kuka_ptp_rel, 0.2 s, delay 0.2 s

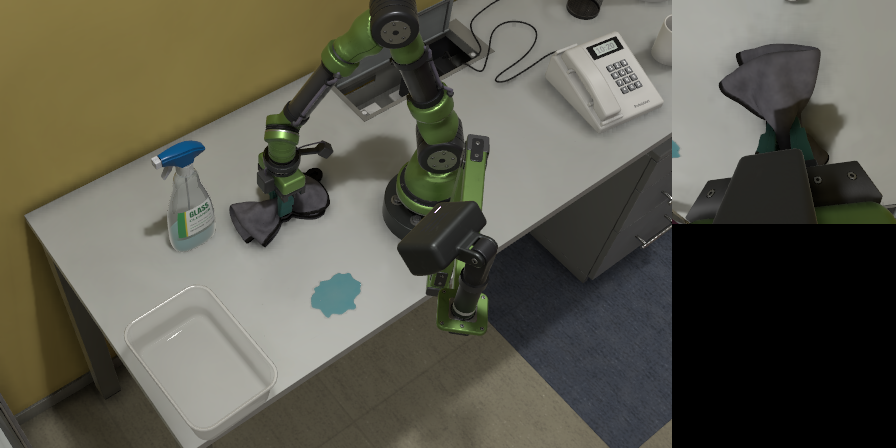R joints -8 17 2 135 -10 32 -39, 285 48 26, 1 0 -100, 66 -75 1, 20. Camera 119 1077 1404, 3 -59 -81, -99 -13 6

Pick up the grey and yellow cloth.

PTP_REL {A1 -3.73, A2 -6.03, A3 1.97, A4 1.73, A5 -1.68, A6 5.38, A7 3.91}
GRIP(10.8)
